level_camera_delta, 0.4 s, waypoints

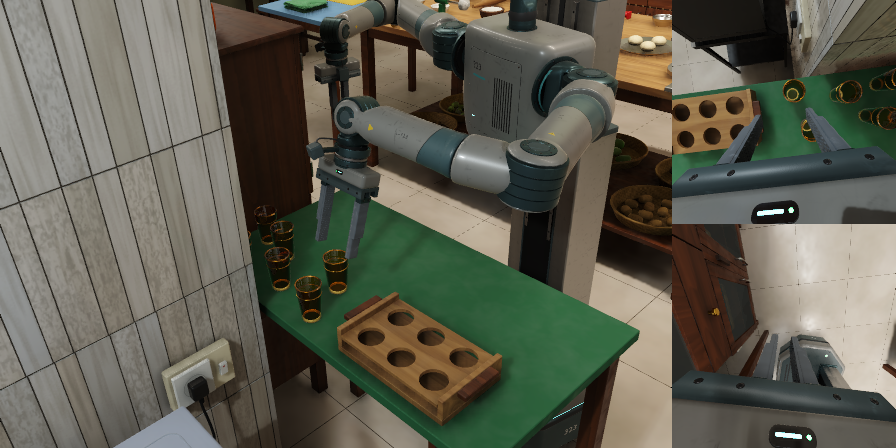R -38 782 1903, 0 100 0, 90 0 44, 22. L -47 725 1109, -22 96 -17, -66 -1 75, 79. Base. Camera 1648, -3 52 85, 100 7 0

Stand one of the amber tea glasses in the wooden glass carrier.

R501499500500500500500 L501499500500500500500 B534497486
